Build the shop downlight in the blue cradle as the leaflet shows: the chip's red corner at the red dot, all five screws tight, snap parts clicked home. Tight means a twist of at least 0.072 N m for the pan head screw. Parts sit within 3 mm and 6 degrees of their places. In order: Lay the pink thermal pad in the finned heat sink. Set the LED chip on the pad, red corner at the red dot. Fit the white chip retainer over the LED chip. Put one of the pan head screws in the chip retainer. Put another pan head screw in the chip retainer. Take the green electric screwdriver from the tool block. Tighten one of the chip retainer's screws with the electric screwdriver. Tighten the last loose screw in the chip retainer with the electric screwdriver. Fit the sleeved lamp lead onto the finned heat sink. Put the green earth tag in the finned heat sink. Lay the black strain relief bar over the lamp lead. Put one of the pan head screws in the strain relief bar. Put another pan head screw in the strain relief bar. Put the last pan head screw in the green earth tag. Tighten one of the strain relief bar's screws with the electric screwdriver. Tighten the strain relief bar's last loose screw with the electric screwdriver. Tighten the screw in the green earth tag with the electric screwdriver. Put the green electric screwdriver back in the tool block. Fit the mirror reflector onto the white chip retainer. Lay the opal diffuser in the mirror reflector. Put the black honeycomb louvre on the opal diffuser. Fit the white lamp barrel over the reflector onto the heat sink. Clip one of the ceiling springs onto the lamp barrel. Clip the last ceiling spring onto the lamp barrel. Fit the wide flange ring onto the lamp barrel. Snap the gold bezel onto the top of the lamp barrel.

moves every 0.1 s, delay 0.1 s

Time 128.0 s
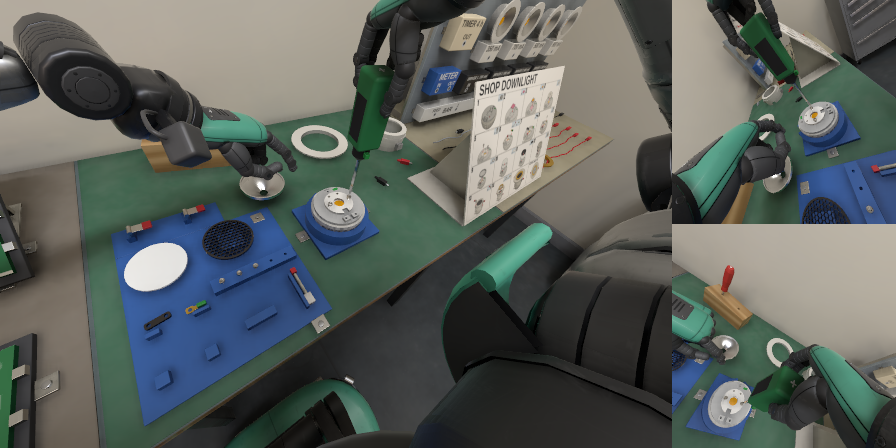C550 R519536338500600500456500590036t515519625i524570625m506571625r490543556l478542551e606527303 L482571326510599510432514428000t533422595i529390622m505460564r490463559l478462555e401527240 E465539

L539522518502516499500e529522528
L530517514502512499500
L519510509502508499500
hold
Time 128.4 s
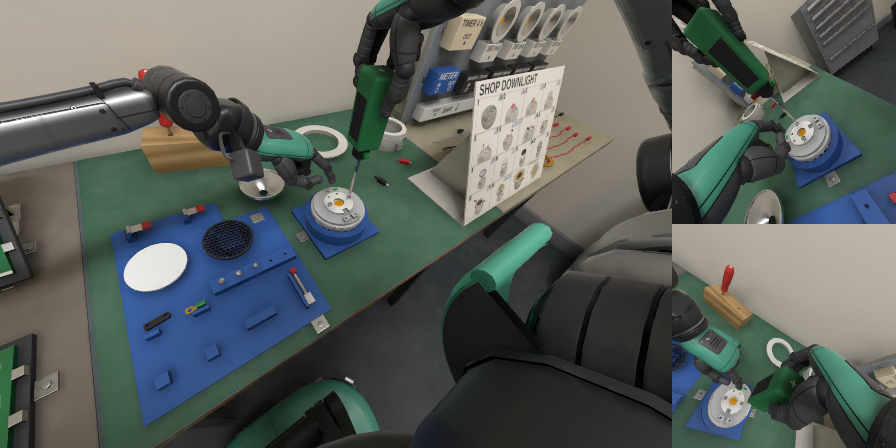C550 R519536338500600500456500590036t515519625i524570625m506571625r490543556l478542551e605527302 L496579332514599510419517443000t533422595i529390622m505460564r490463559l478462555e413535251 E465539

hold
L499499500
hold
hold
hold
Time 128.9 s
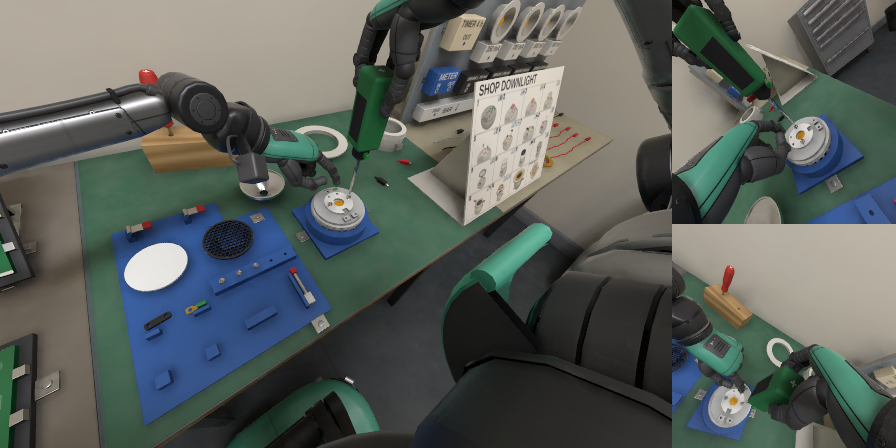C550 R519536338500600500456500590036t515519625i524570625m506571625r490543556l478542551e606527302 L497580333514598510418518445000t533422595i529390622m505460564r490463559l478462555e415537252 E465539

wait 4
L499499499
hold
hold
hold
L500507500
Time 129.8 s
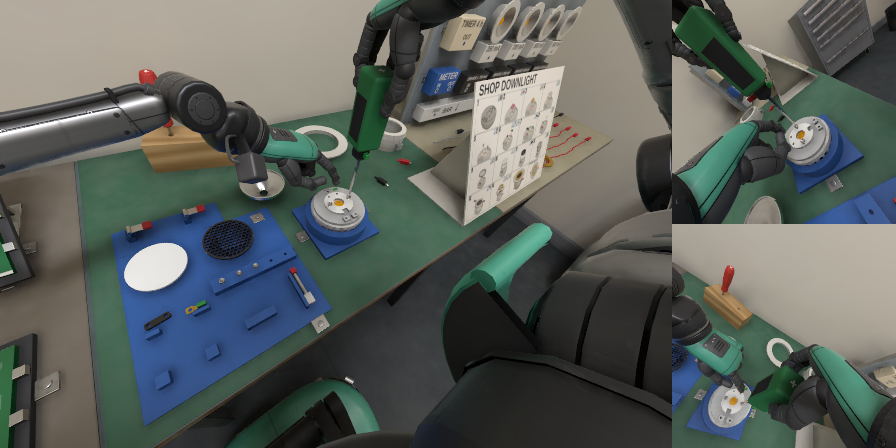C550 R519536338500600500456500590036t515519625i524570625m506571625r490543556l478542551e606527303 L497579333514598510418518445000t533422595i529390622m505460564r490463559l478462555e415536252 E465539

L499514500499500500500
L499517499
L499515499
L499512499
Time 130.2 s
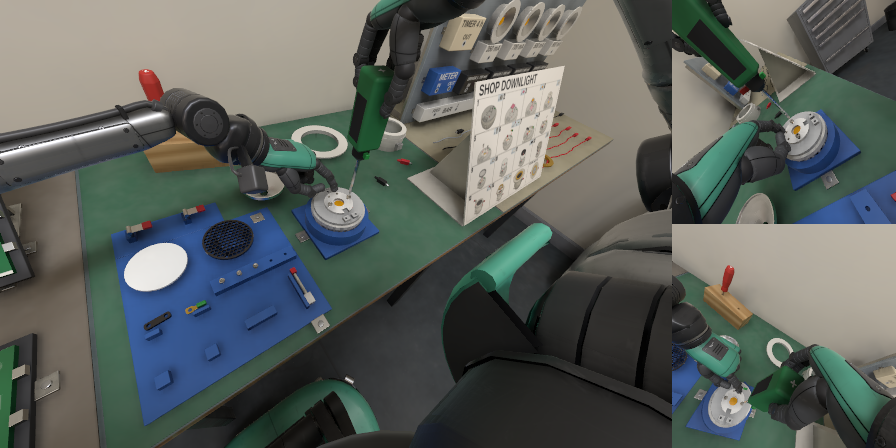C550 R519536338500600500456500590036t515519625i524570625m506571625r490543556l478542551e606527302 L497585333514599509418517445000t533422595i529390622m505460564r490463559l478462555e415539252 E465539

L500509500
L500506500
L500506499
L500506499
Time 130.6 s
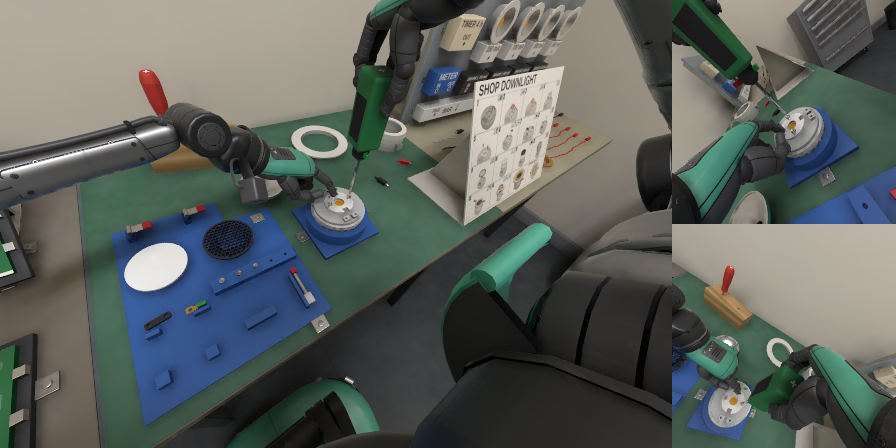C550 R519536338500600500456500590036t515519625i524570625m506571625r490543556l478542551e606527303 L497588333515598510419518445000t533422595i529389621m505460564r490463559l478462555e415542252 E465539

hold
Li500503501
hold
Li500504501
R500499501
R501501503499500501500t503530491i499486497 Li500504502
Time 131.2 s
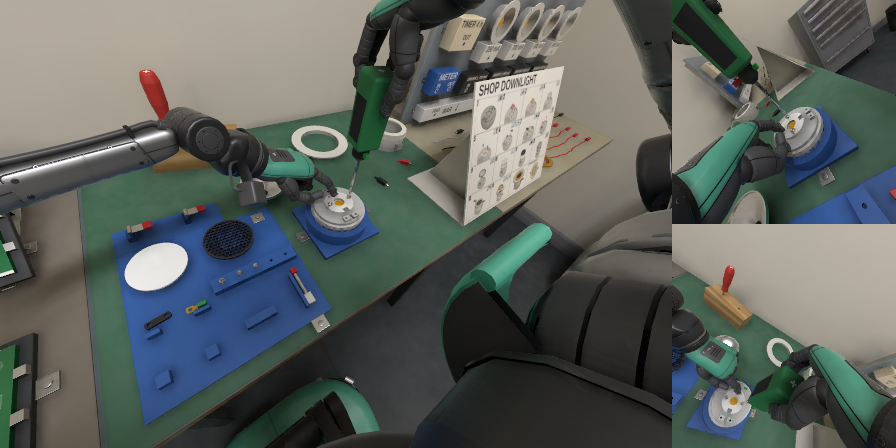C550 R519536338500600500456500590036t515519625i524570625m506571625r490543556l478542551e606527303 L497588333516598510419519445000t533422595i529388620m505460564r490463559l478462555e415542252 E465539

R501502503
R501502502
R501502500 Li500505502
R500502500
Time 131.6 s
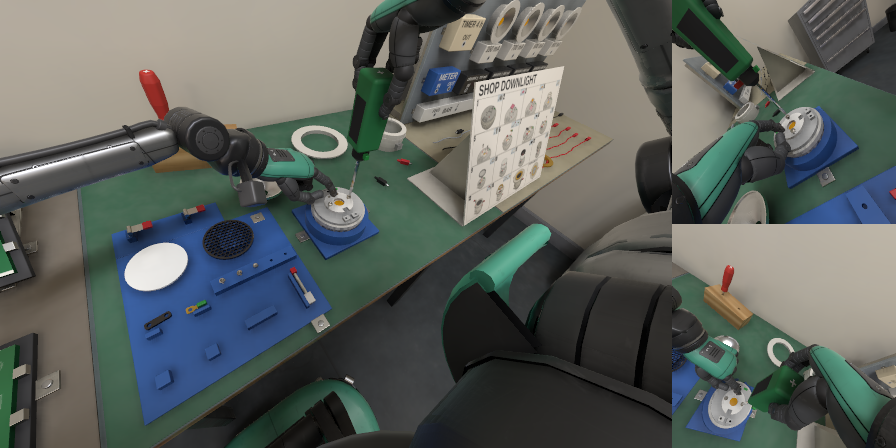C550 R520537338499600499456500590036t516520624i524571626m506571625r490543556l478542551e606527302 L497588333516598510419519445000t533422595i529389621m505460564r490463559l478462555e415542252 E465539

R500502500 Li500505502
R500503500 Li500505502
R501503500 Li500506502
R501504500
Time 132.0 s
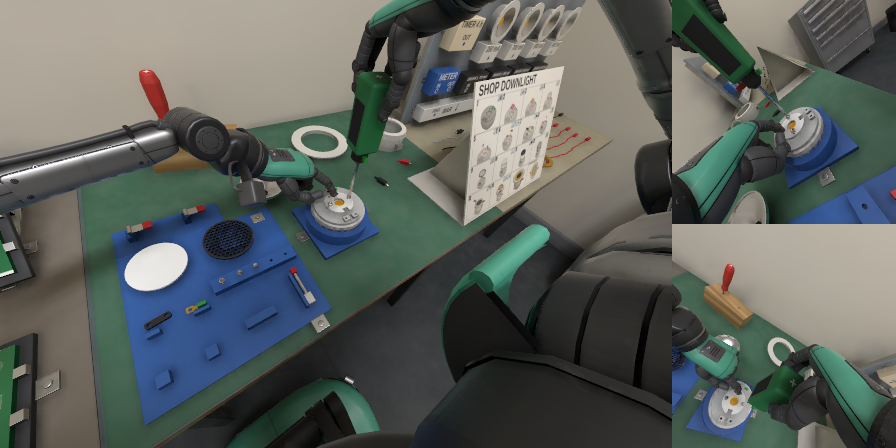C550 R520539338499600499456500590036t516520624i524571626m506571625r490543556l478542551e606528302 L497588333516598510419519445000t533422595i529389621m505460564r490463559l478462555e415542252 E465539

R500505500
R500507501
R500507501
R500507501
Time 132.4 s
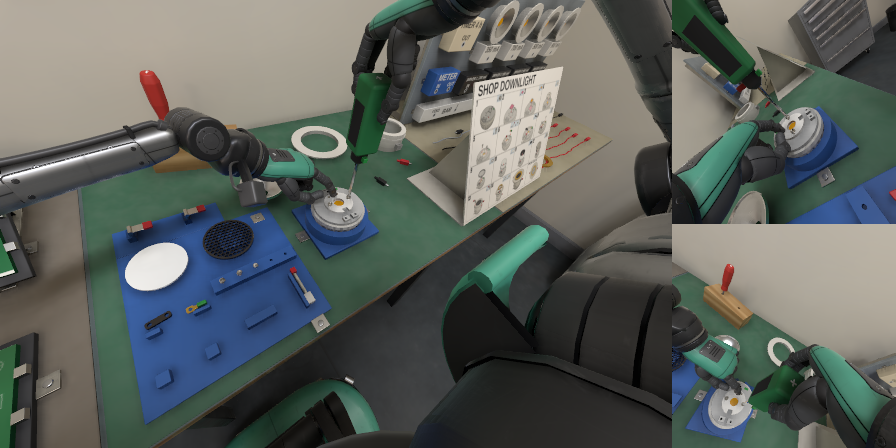C550 R520539339499600500456499590036t516520624i524571626m506571625r490543556l478542551e607528302 L497588333516598511419519445000t533422595i529390621m505460564r490463559l478462555e415542252 E465539

Li500506502
hold
hold
hold
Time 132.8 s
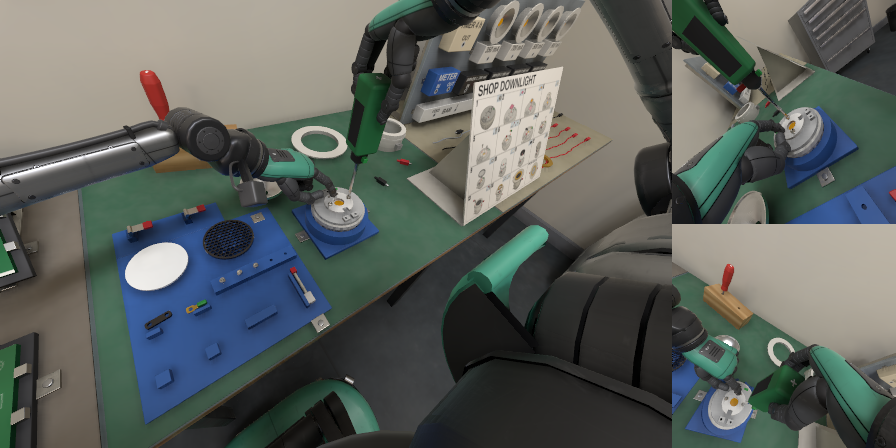C550 R519539339499600500456499590036t516520624i524571626m506571625r490543556l478542551e607528302 L497588333516598511419519445000t533422595i529390621m505460564r490463559l478462555e415542252 E465539

hold
R500507500 Li500507503
hold
hold
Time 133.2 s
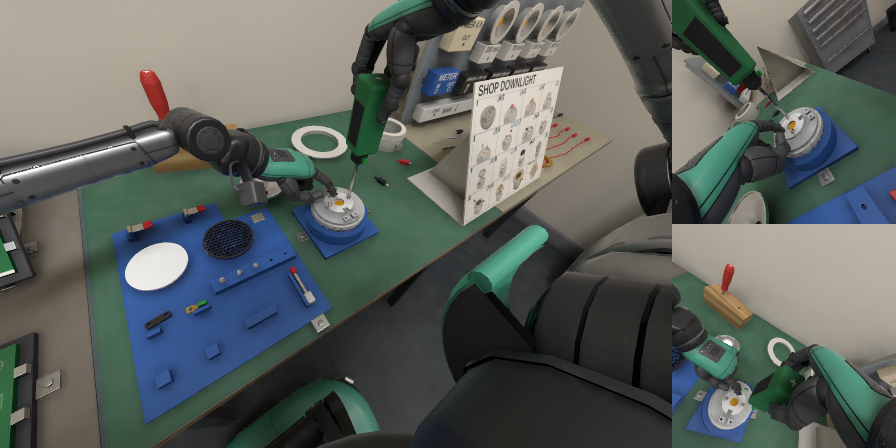C550 R519539339499600500456499590036t516520624i524571626m506571625r490543556l478542551e607528302 L497588333516598511419519445000t533422595i529390621m505460564r490463559l478462555e415542252 E465539

hold
Li500506502
hold
hold
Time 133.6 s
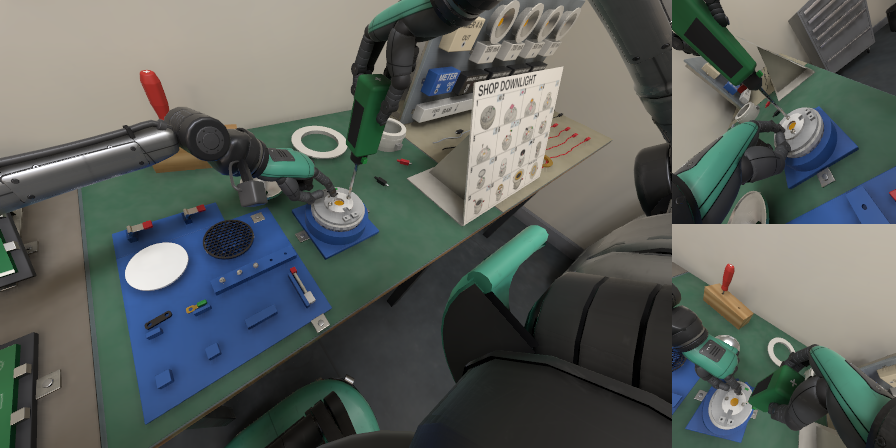C550 R519539339499600500456499590036t516520624i524571626m506571625r490543556l478542551e607528302 L497588333516598511419519445000t533422595i529390622m505460564r490463559l478462555e415542252 E465539

hold
R501506501
hold
hold
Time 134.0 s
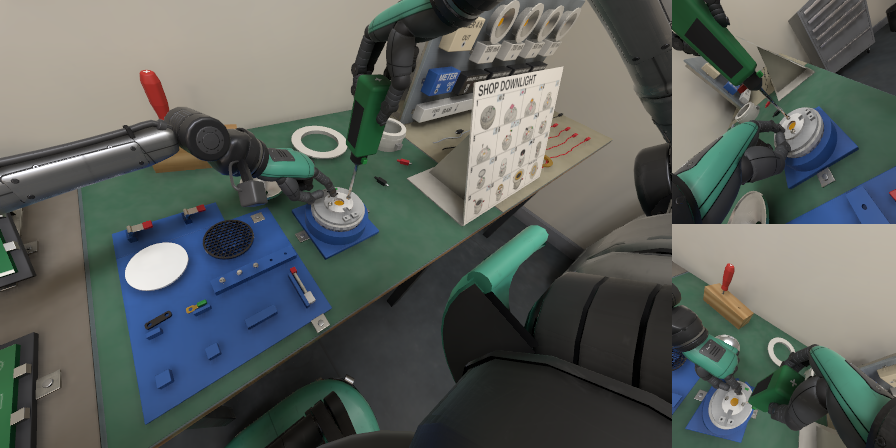C550 R520540339499600500456500590036t516520624i524571626m506571625r490543556l478542551e607529302 L497588333516598511419519445000t533422595i529390621m505460564r490463559l478462555e415542252 E465539

R500506501
Li501507502
hold
hold
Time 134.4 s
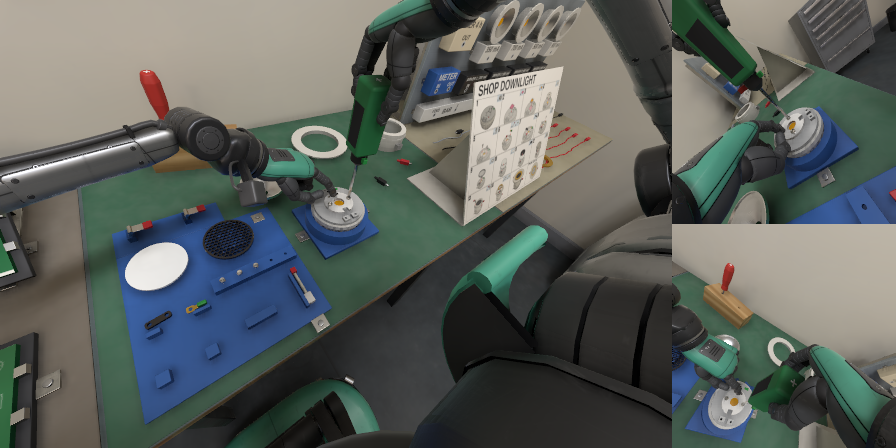C550 R520540339499600500456500590036t516520624i524571626m506571625r490543556l478542551e607529302 L497588333516598511419519445000t533422595i529390621m505460564r490463559l478462555e415542252 E465539

hold
R500506500
hold
hold
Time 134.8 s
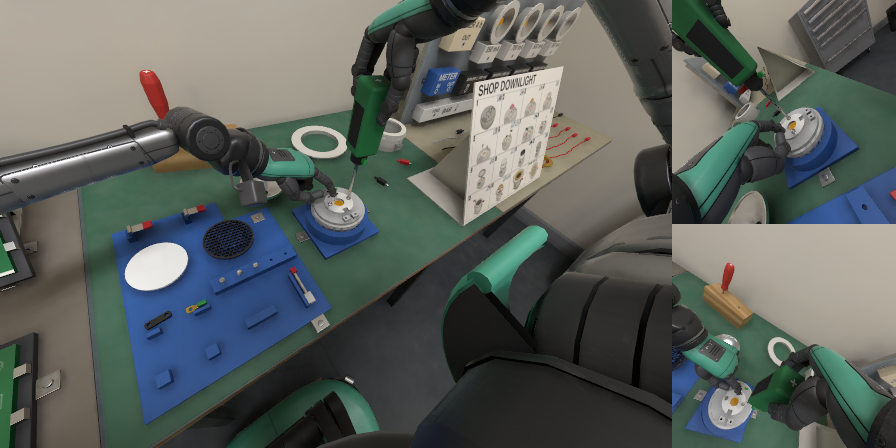C550 R520540339499600500456500590036t516520624i524571626m506571625r490543556l478542551e607529302 L497588333516598511419519445000t533422595i529390621m505460564r490463559l478462555e415542252 E465539

Li500506502
hold
hold
Li499507502
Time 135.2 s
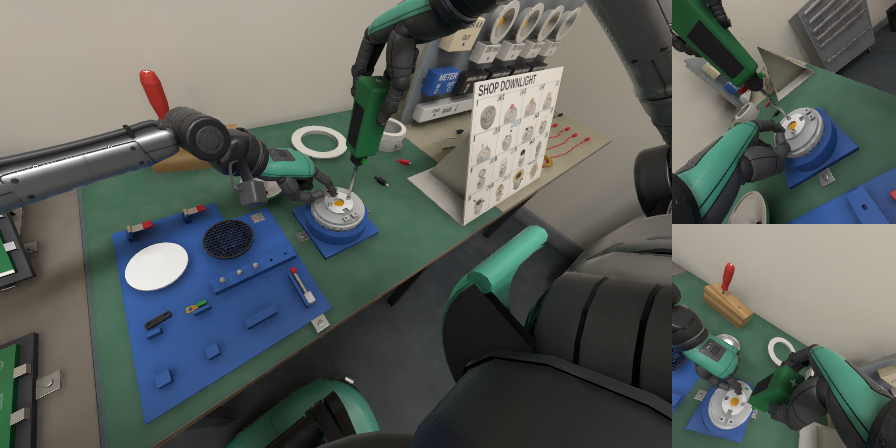C550 R520540339499600500456500590036t516520624i524571626m506571625r490543556l478542551e607529302 L497588333516598511419519445000t533422595i529390621m505460564r490463559l478462555e415542252 E465539

hold
hold
hold
Rt509529492
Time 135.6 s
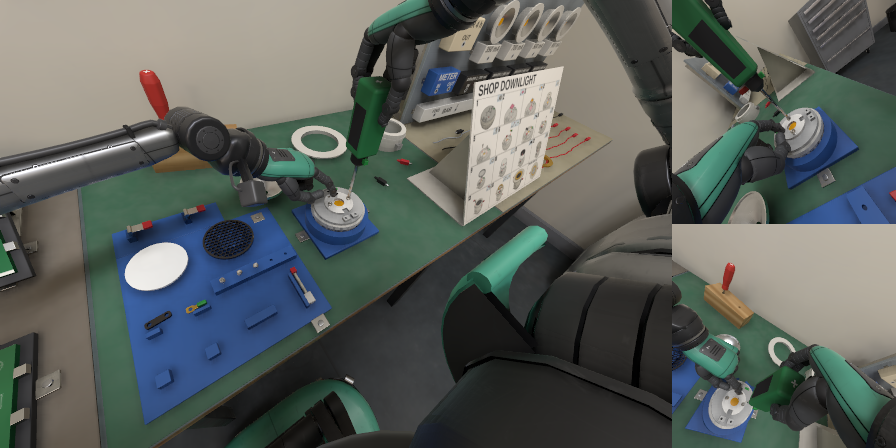C550 R519540339499600500456500590036t512520624i525570626m507572625r490543556l478542551e607529302 L497588333516598511419519445000t533422595i529390621m505460564r490463559l478462555e415542252 E465539

Rt513529492m498482494
R501504501499501499500t516529492
Rt518529492
Rt521530492i497490497m497481494
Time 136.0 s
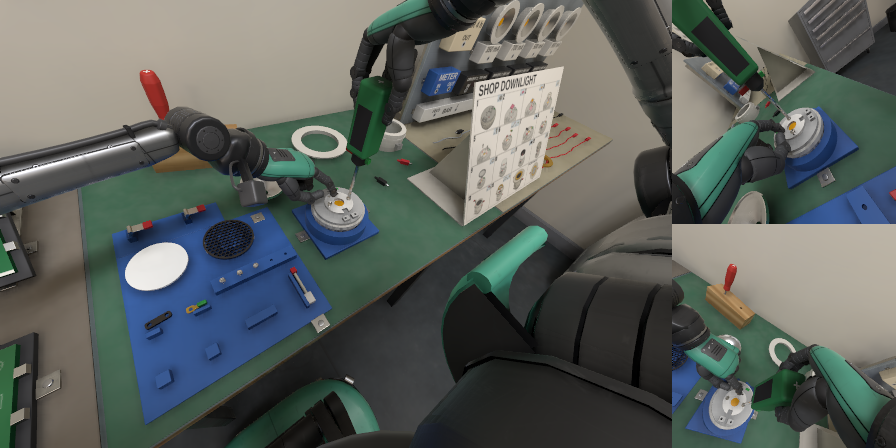C550 R519540339499600500454499589035t504520623i525567625m508573625r490543556l478542551e607529302 L497588333516598511419519445000t533422595i529390621m505460564r490463559l478462555e415542252 E465539

Li500508503
Rt523531491
hold
hold
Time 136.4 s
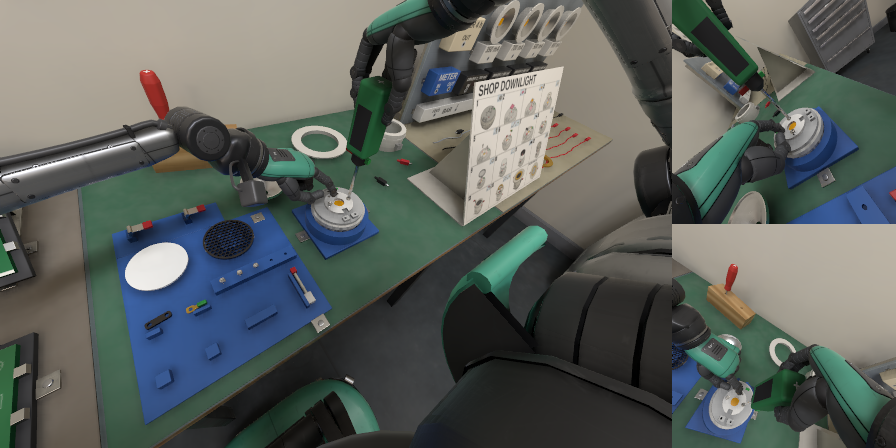C550 R519540339499600500454500589036t507520624i524568625m507573625r490543556l478542551e607529302 L497588333516598511419519445000t533422595i529390621m505460564r490463559l478462555e415542252 E465539

hold
Rt521531490i498488496m498482494
hold
R501504501499500499500
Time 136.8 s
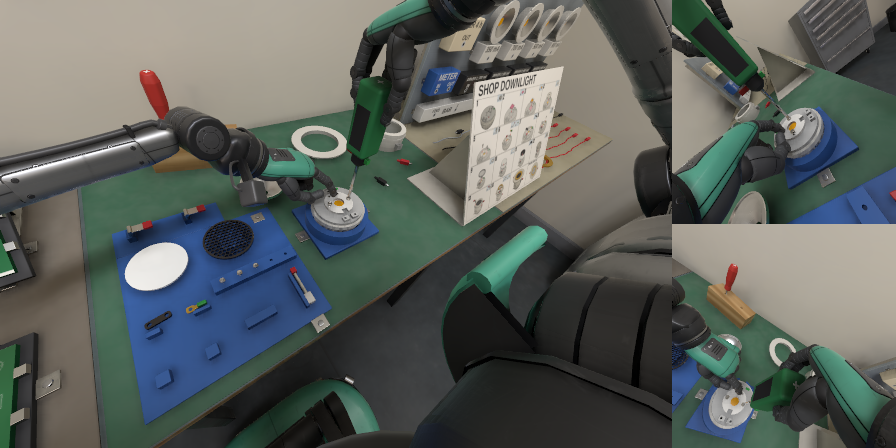C550 R519540339499600500454500589036t509520624i524568625m506572625r490543556l478542551e607529302 L497588333516598511419519445000t533422595i529390621m505460564r490463559l478462555e415542252 E465539

R501502501499496500500
R501500501499492500500 Li500508503
R501499501500491500500
R501498501500490500500
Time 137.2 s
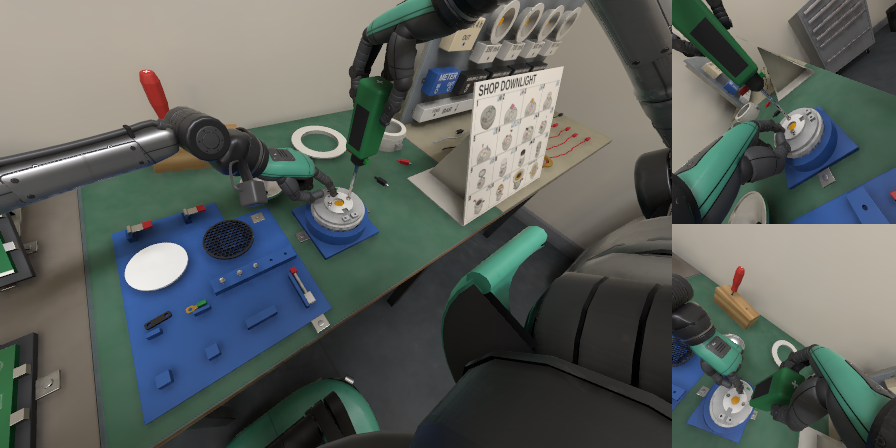C550 R519540338499600499445500584036t514519624i524569625m506572625r490543556l478542551e608530301 L497588333516598511419520445000t533422595i529390621m505460564r490463559l478462555e415542252 E465539

R500498500500490500500
R500498500500492500500t514531490i497485496m499485495
hold
Rt510531490
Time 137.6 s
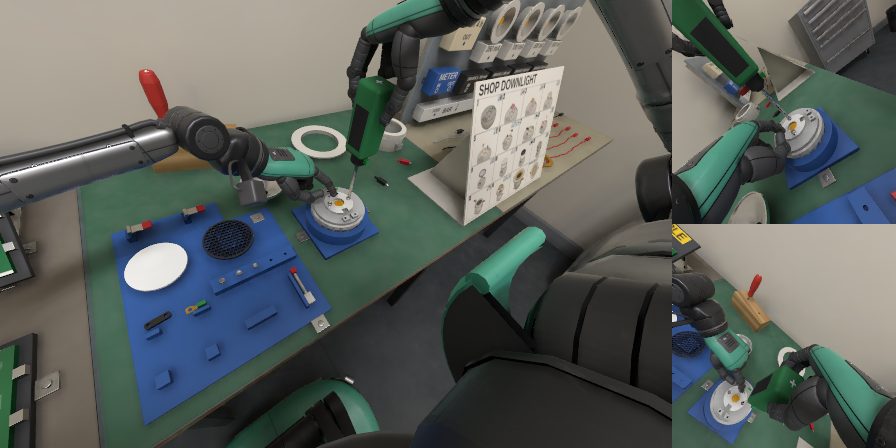C550 R520540338500600499434500575036t519519624i523570625m505570625r490543556l478542551e608531299 L497588333517598511419520445000t533422595i529390622m505460564r490463559l478462555e415542252 E465539

hold
Rt509531491m500487496
R500498500500501500500t508528492i499486496m500488496
R500497500500500500500t507523495i499488498m500490497
R500497500499499500500t505519496i499490498m500491497
R500496500500498500500t504517497i499491498m500493498 Li499507502
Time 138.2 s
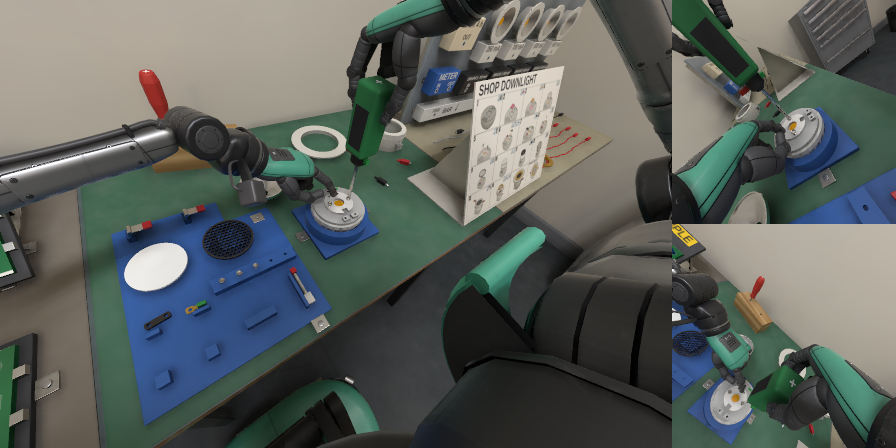C550 R520540338500600499433500574037t519519625i524571626m505570626r490543556l478542551e608531299 L497588333517598511419520445000t533422595i529390622m505460564r490463559l478462555e415542252 E465539

R500495500500497500500t503515497i499492498
R500495500500496500500t502514497i499493498m500494498
R500495500500496500500t502513497
R500495500500496500500t501512498
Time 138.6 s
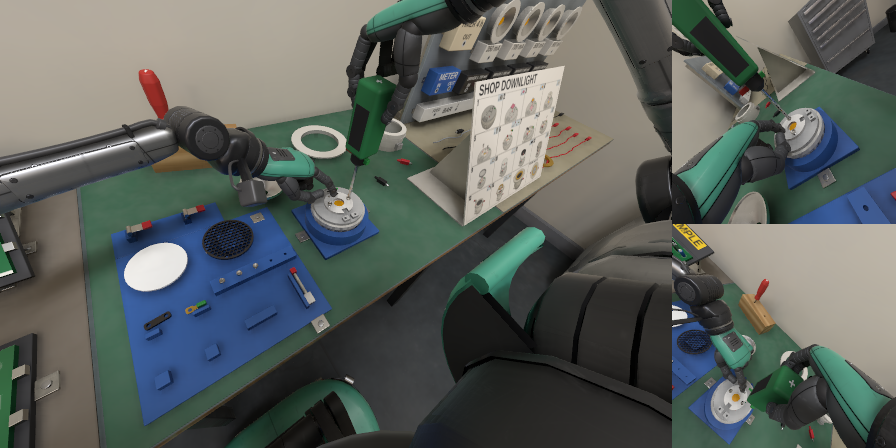C550 R520539339500600499429500570037t520519625i523571625m505570625r490543556l478542551e608531299 L497588333517598511419520445000t533422595i529390621m505460564r490463559l478462555e415542252 E465539

R500497499500496500500t499511498m500495499
R500498500499496500500i500493499m500496499
R500498500500497500500t498511498i500494499
R500498501500498500500
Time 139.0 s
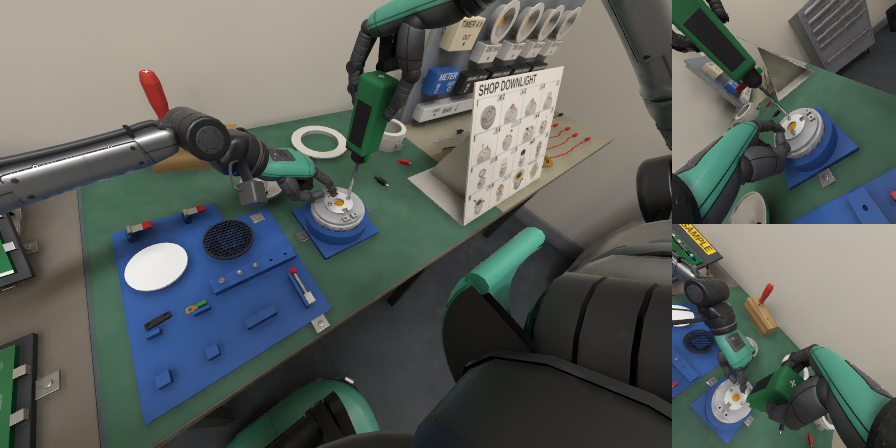C550 R520538338500600499425500567038t519518625i524571625m505570626r490543556l478542551e608531300 L497588333516598511419520445000t533422595i529390621m505460564r490463559l478462555e415542252 E465539

hold
hold
Rt499510499
hold
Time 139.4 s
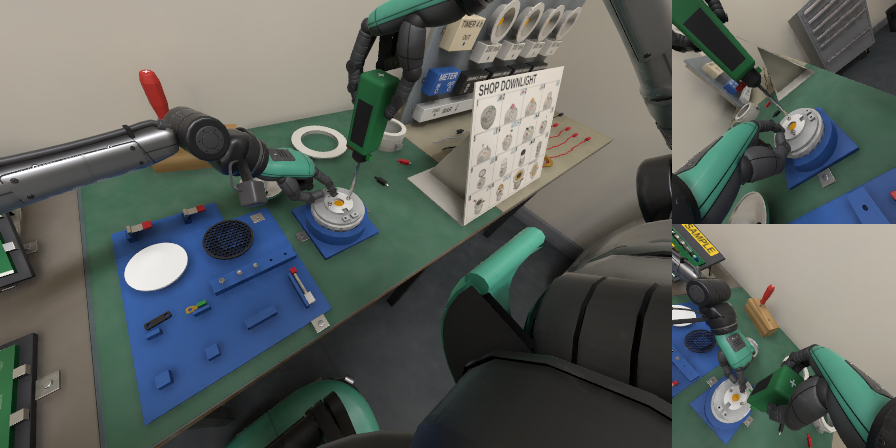C550 R520538339500600499425500566038t518518625i524571625m505571626r490543556l478542551e608531300 L497588333516598511419520445000t533422595i529390621m505460564r490463559l478462555e415542252 E465539

hold
hold
hold
hold
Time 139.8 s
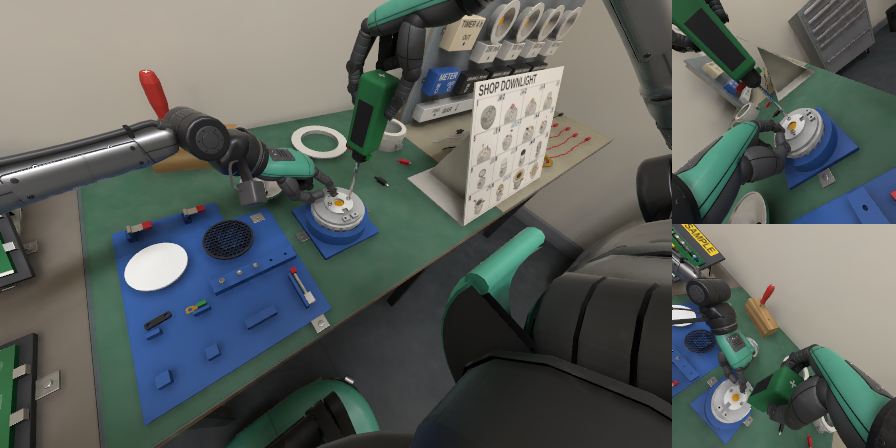C550 R520538339500600499425500566038t517518625i524571625m505571626r490543556l478542551e608531300 L497588333516598511419520445000t533422595i529390621m505460564r490463559l478462555e415542252 E465539

R499495500500501500500t499514497i499494499m501494498r500500501
R497491499500503500500t499523495i499489498m500490497r500499501l501500501
R493491496500507500500t501531491i498485496m500486495
R490495493500512500500
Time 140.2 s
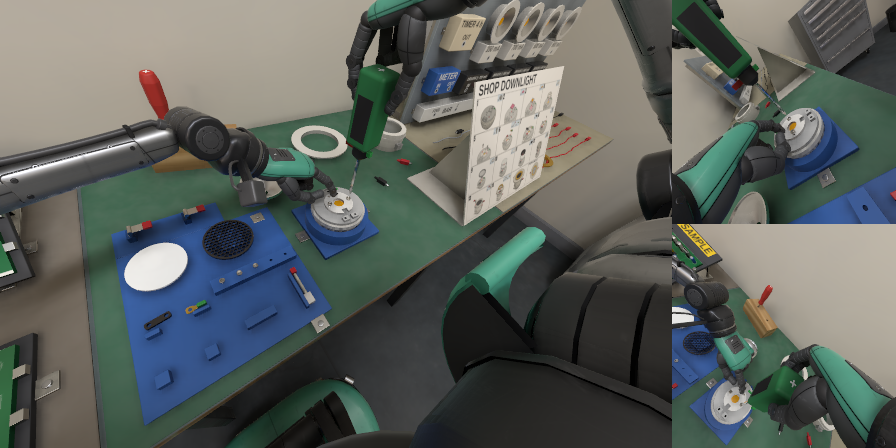C550 R519536338499600499427500568037t515519625i524570626m506571626r490543557l478542551e608530300 L497588333516598511419520445000t533422595i529390621m505460564r490463559l478462555e415542252 E465539

R488498492500515500500t502531491i499484496m500484494r500501499l500500499
R486500491500517500500 Li500507503
R486501491500517500500
R487502492500515500500
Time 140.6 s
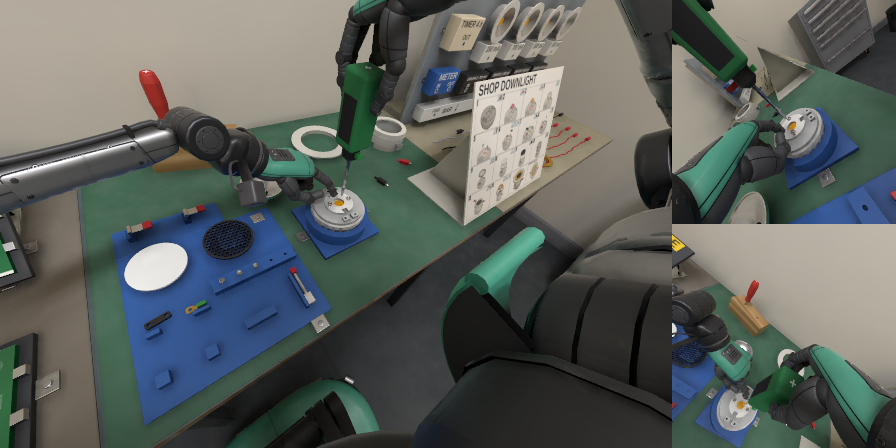C550 R514536335499600499443500582036t515519625i524570626m507571626r490543556l478542551e605526304 L497588333516598511419520445000t533422595i529390621m505460564r490463559l478462555e415542252 E465539

R491502494500511500500
R494502496500507500500 Li500507502
R497501498500504500500 Li500506502
Li500507502
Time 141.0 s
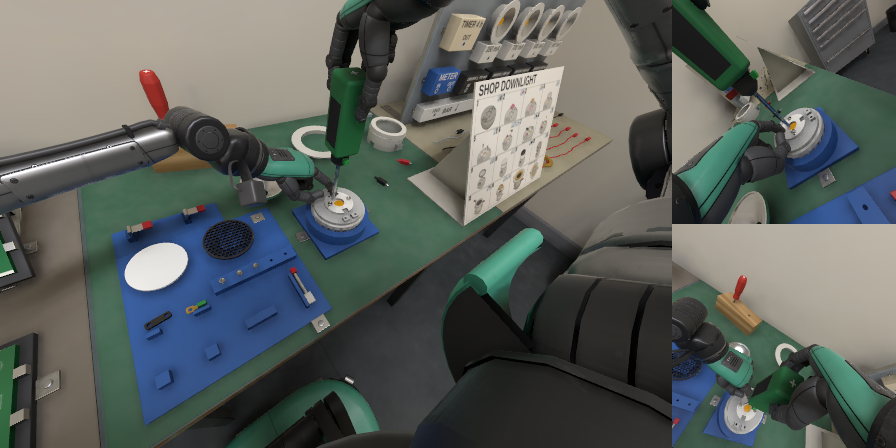C550 R510537332499600500455500589036t515519625i525570626m507571626r490543556l478542551e601522307 L497588333517598511419520445000t533422595i529390621m505460564r490463559l478462555e415542252 E465539

Li499507502
hold
hold
Rt504531491
hold
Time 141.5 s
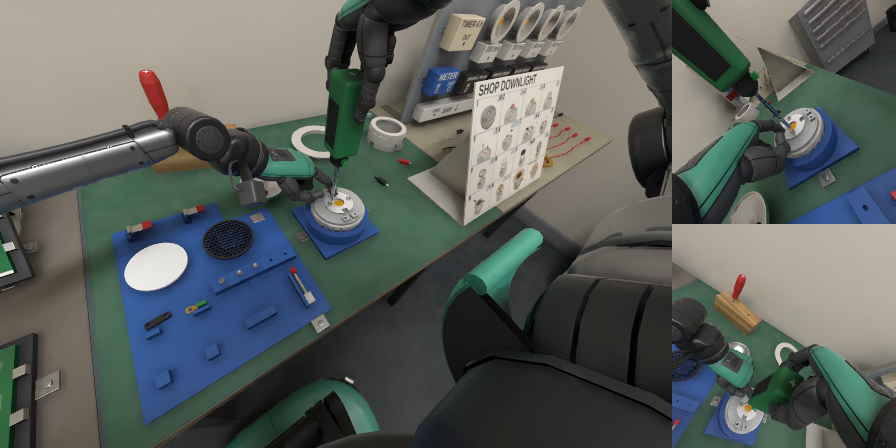C550 R510537332499600500456500590036t515519625i525570626m507571626r490543556l478542551e601521307 L497588333516598511419520445000t533422595i529390621m505460564r490463559l478462555e415542252 E465539

hold
R500499501499500501500
R500500502
R500501502499500501500
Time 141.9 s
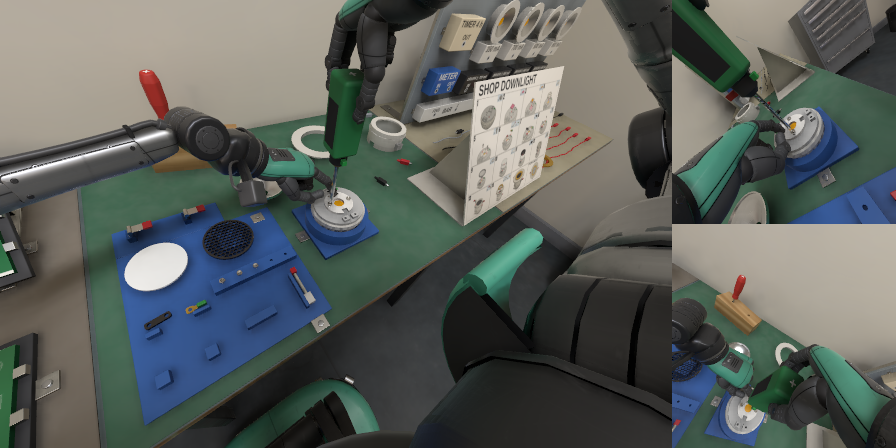C550 R510537333499600499456500590036t516519625i525570626m507570626r490543556l478542551e601522307 L497588333516598511419520445000t533422595i529390621m505460564r490463559l478462555e415542252 E465539

R500502501
R500502500
R500503500 Li500507503
R500503500
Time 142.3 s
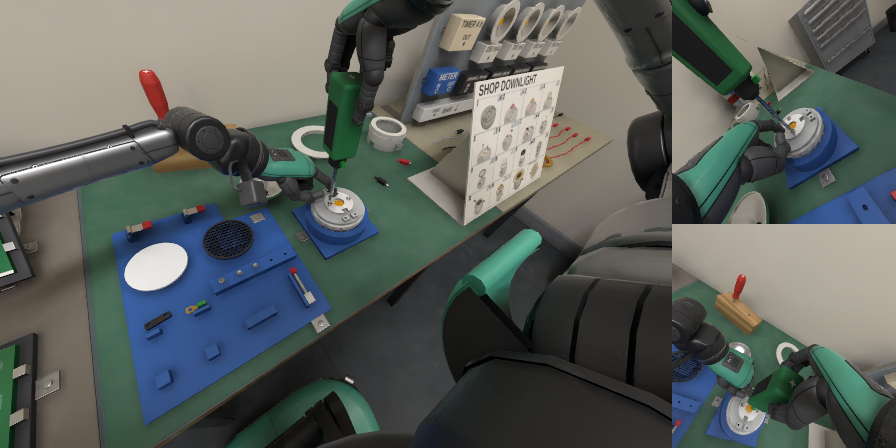C550 R510538333498600498456501590036t516519625i525570626m507570626r490543556l478542551e601522307 L497588333516598511419520445000t533422595i529390621m505460564r490463559l478462555e415542252 E465539

R500503500
R500504500
R500505501
R500507501
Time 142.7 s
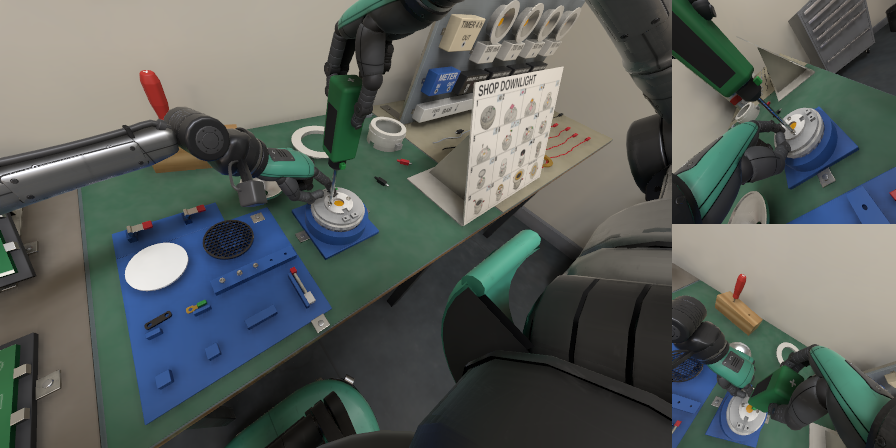C550 R510539333498600499456500590036t516519625i525570626m507570625r490543556l478542551e601523307 L497588333516598511419520445000t533422595i529390622m505460564r490463559l478462555e415542252 E465539

R501508501 Li500507502
hold
R500508501
R500508501
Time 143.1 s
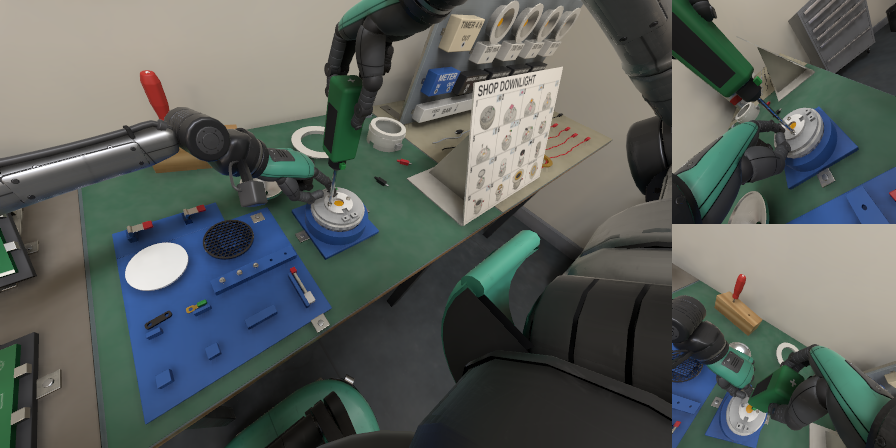C550 R510539333498600499456500590036t516519625i525570626m507570625r490543556l478542551e602523307 L497588333516598511419520445000t533422595i529390621m505460564r490463559l478462555e415542252 E465539

hold
hold
hold
Li499508502
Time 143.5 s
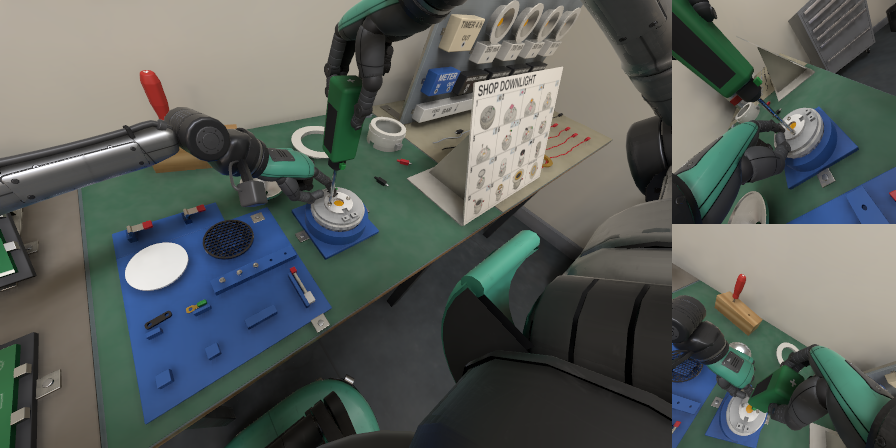C550 R510539333498600499456500590036t516519625i525570626m507570625r490543556l478542551e602523307 L497588333516598511419520445000t533422595i529390621m505460564r490463559l478462555e415542252 E465539

hold
hold
Li500508503
hold
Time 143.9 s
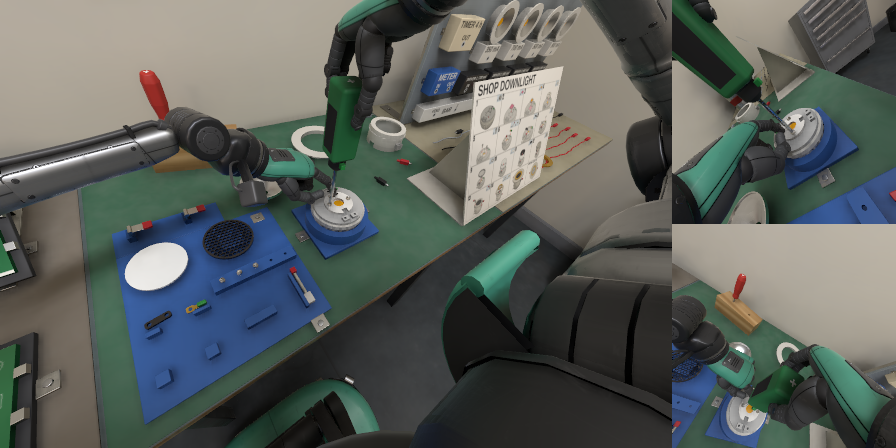C550 R510539333498600499456500590036t516519625i525570626m507570625r490543556l478542551e602523307 L497588333516598511419519445000t533422595i528390621m505460564r490463559l478462555e415542252 E465539

hold
R500507501
hold
hold
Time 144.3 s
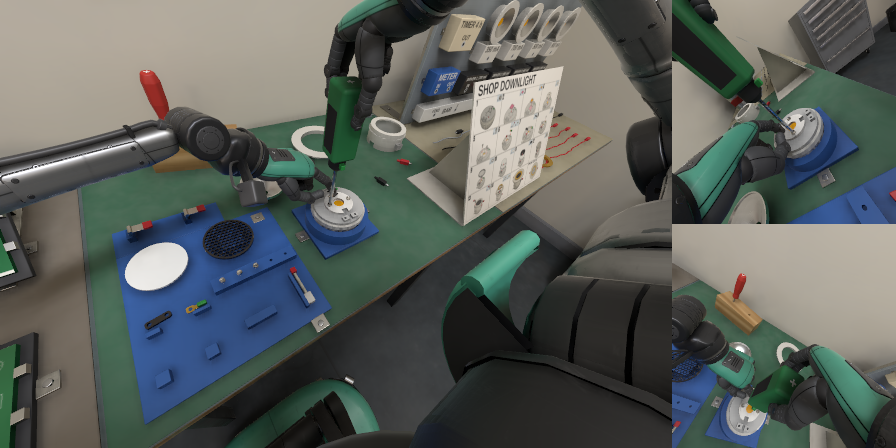C550 R510540333498600499456500590036t516519625i525570626m507570625r490543556l478542551e602523307 L497588333516598511419519445000t533422595i528390621m505460564r490463559l478462555e415542252 E465539

hold
hold
hold
Li501508503
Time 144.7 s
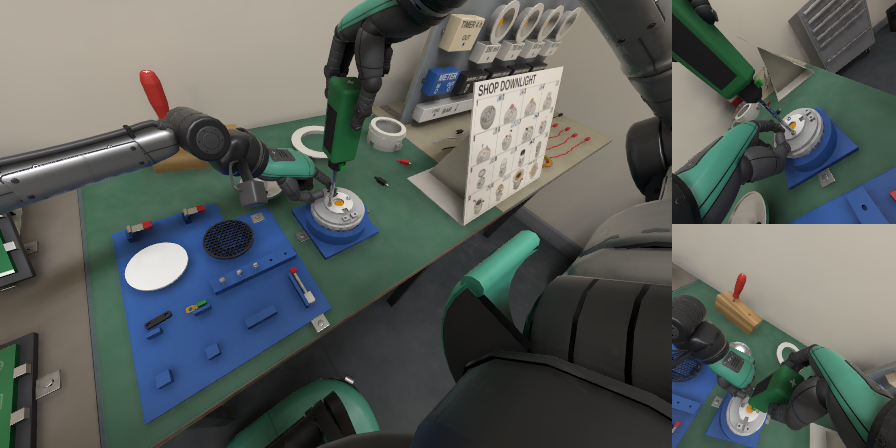C550 R510540333498600499456500590036t516519625i525570626m507570625r490543556l478542551e602523307 L497588333516598511419519445000t533422595i528390621m505460564r490463559l478462555e415542252 E465539

hold
hold
R500506500
hold
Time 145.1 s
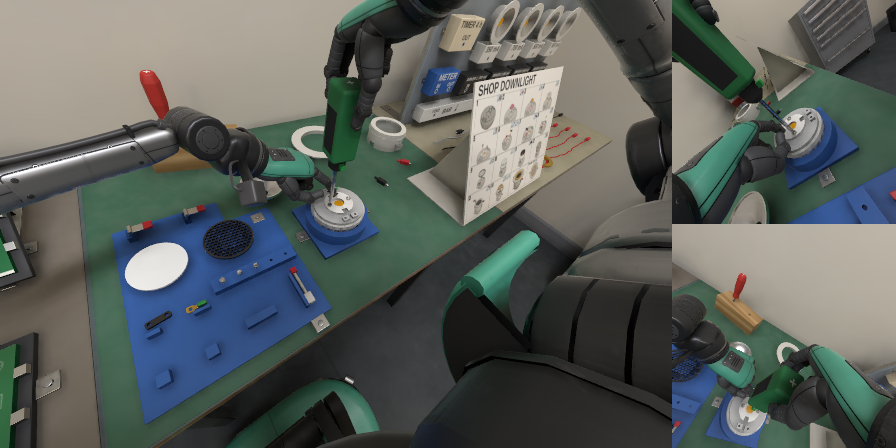C550 R510540333498600499456500590036t516519625i525570626m507570625r490543556l478542551e602523307 L497588333516598511419520445000t533422595i529390622m505460564r490463559l478462555e415542252 E465539

hold
Li500508502
R501506501
hold
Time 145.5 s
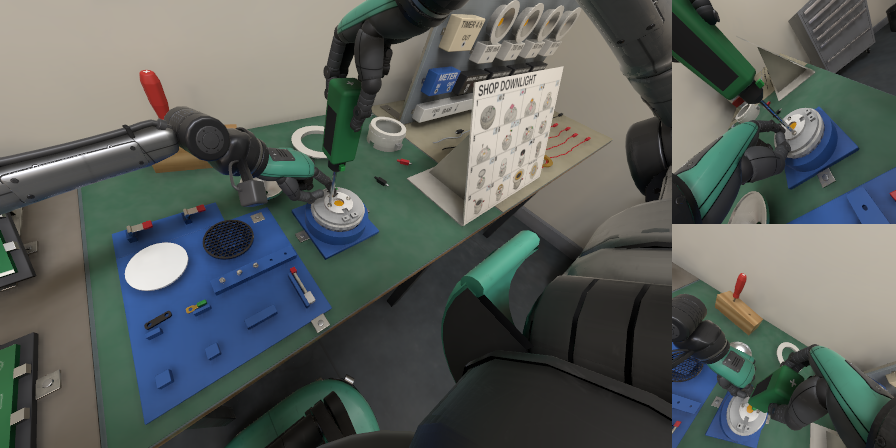C550 R510540333498600499456500590036t516519625i525570626m507570625r490543556l478542551e602523307 L497588333516598511419520445000t533422595i529390621m505460564r490463559l478462555e415542252 E465539

Li499508503
R500506500
hold
hold
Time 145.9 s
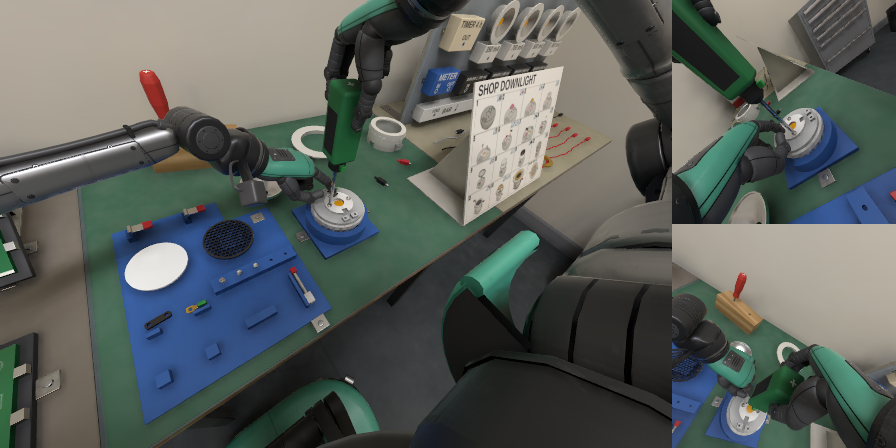C550 R510540333498600499455500590036t515519625i525570626m507570625r490543556l478542551e602523307 L497588333516598511419519445000t533422595i529390621m505460564r490463559l478462555e415542252 E465539

Rt507531491
hold
Rt513531491i497487496
Rt516532491m497482494 Li500508502
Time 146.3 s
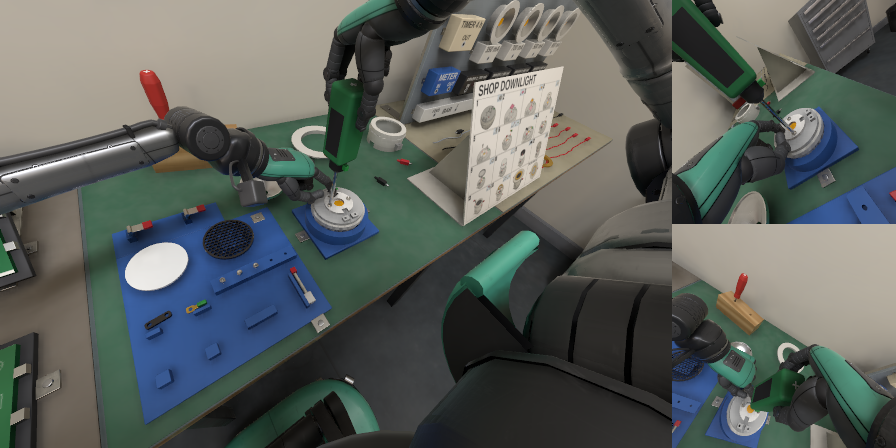C550 R510540333498600499454500589035t505520623i525567625m508572625r490543556l478542551e602524307 L497588333516598511419520445000t533422595i529390621m505460564r490463559l478462555e415542252 E465539

Rt520532491m497481494
Rt524532491
hold
R501504502499499499500t524533490
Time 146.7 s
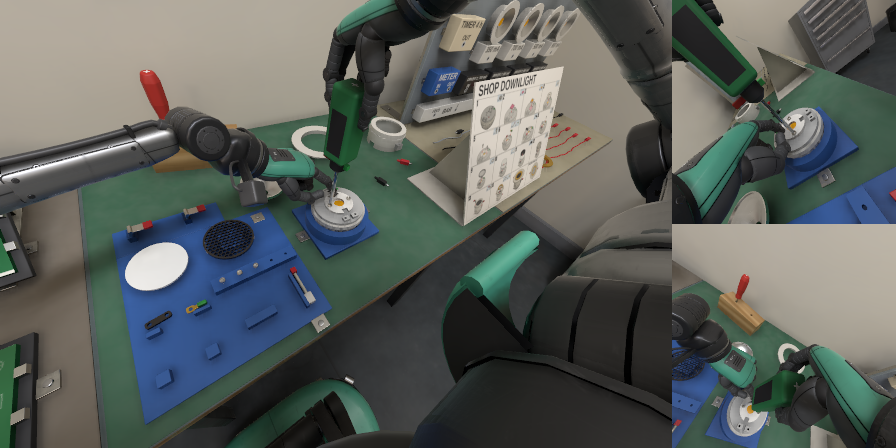C550 R510540333498600499453500589035t506519624i524567625m508572626r490543556l478542551e602524306 L497588333516598511419519445000t533422595i529390621m505460564r490463559l478462555e415542252 E465539

R501502502499493499500 Li500508503
R500500502499488500500
R500499502499486500500
R500498501499486500500t519533490i497486496
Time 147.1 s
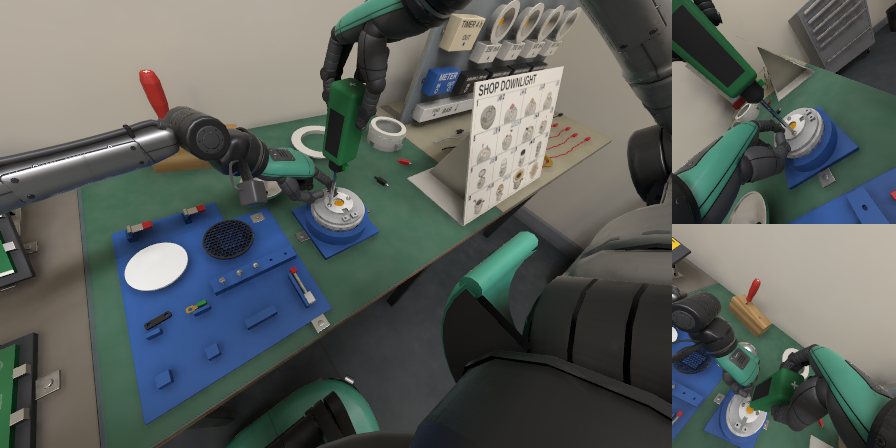C550 R510540333498600498442500581036t512519624i524568625m507571626r490543556l478542551e603525305 L497588333516598511419519445000t533422595i529390621m505460564r490463559l478462555e415542252 E465539

R500498500500486500500
R500498500500489501500
Rt512533490m498485495
hold
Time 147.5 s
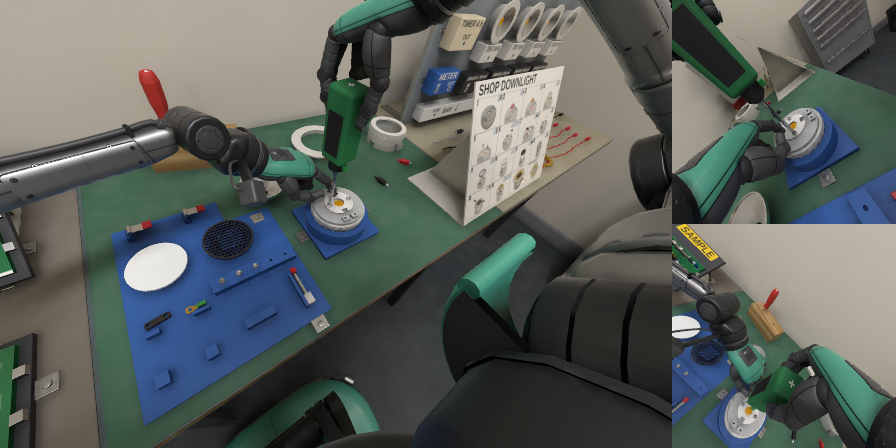C550 R510540333498600498427500568036t519518625i523569625m506569625r490543556l478542551e605527303 L497588333516598511419520445000t533422595i529391621m505460564r490463559l478462555e415542252 E465539

hold
R499498500500501500500t508527493i498488497m500489496
R499497500500499500500t506523495i499490498m500491497
R500496500500498500500t505520496i499491498m500493498
R500495500500497500500t504518497i499492498m500493498 Li499507503
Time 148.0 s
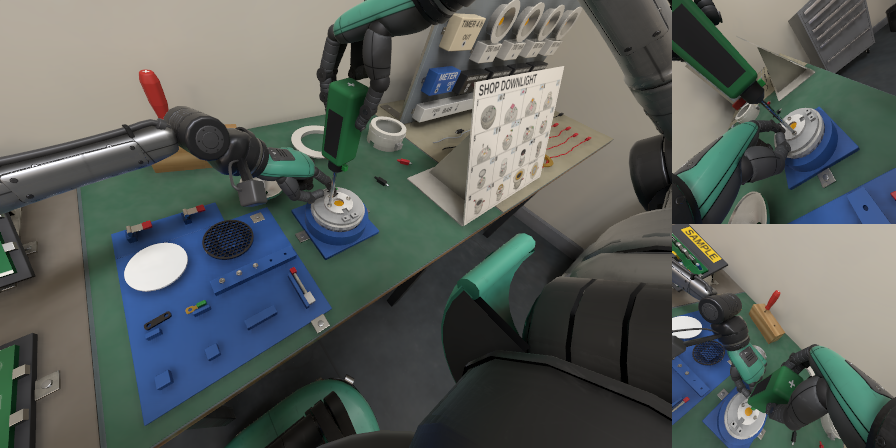C550 R510540333498600498426500567037t519518625i523570626m505569626r490543556l478542551e605527304 L497588333516598511419520445000t533422595i529390621m505460564r490463559l478462555e415542252 E465539

R500495501500497500500t503516497m500494498
R500495501500496500500t502515497i499493498
R500495500500496500500t502514497 Li499507502
R500495499500495500500t501513498m501495498 Li499506502
